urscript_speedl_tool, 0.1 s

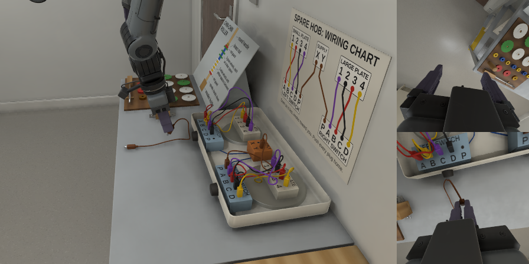R -86 492 802, 23 97 4, 18 0 -98, 11. L -295 374 1491, 0 100 0, 49 0 -87, 94. Base. Camera 589, 1 54 84, 100 -1 0

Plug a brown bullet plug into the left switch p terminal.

speedl(in_tool([0.133, 0.029, 0.038, 0.03, 0.93, 0.00]), a=5) # right
rq_move(255) # right
speedl(in_tool([0.000, 0.000, 0.000, 0.00, 0.00, 0.00]), a=5) # left
rq_move(0) # left
set_base([0.000, 0.000, 0.00])
